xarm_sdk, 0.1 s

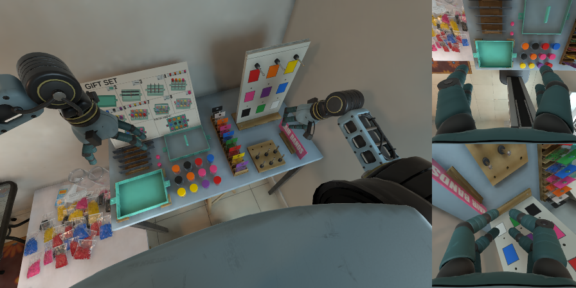R 420 -429 177, 46 13 -88, 41 85 34, 15, tips 19 -15 130, 19 16 131, -19 16 131, -19 -16 131. L 414 155 312, 0 0 -100, 0 -100 0, 112, tips 19 66 131, 19 -66 131, -19 -66 131, -19 66 131. Base. Camera 115 -22 723, 47 -16 -87, -32 -95 0
right.set_servo_cartesian([420.1, -429.3, 177.4, 158.9, 19.9, 146.7])
right.set_gripper_position(115)
right.move_thumb(18.7, -15.4, 130.5)
right.move_index(18.6, 15.8, 130.9)
right.move_middle(-18.6, 15.9, 130.8)
right.move_ring(-18.6, -16.1, 130.9)
left.set_servo_cartesian([413.7, 155.3, 312.3, -180.0, 0.1, 0.0])
left.set_gripper_position(850)
left.move_thumb(18.6, 66.1, 131.0)
left.move_index(18.6, -66.2, 131.0)
left.move_middle(-18.6, -66.2, 131.0)
left.move_ring(-18.6, 66.2, 131.0)
base.move(0.0, 0.0, 0.0)

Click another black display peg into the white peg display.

right.set_servo_cartesian([396.1, -412.2, 122.9, 174.0, 6.7, 150.1])
right.set_gripper_position(116)
right.move_index(18.6, 15.5, 131.0)
right.move_middle(-18.6, 16.2, 130.9)
right.move_ring(-18.6, -16.6, 130.9)
left.set_servo_cartesian([414.0, 155.4, 312.3, -180.0, 0.2, 0.0])
base.move(0.2, 0.0, 0.0)
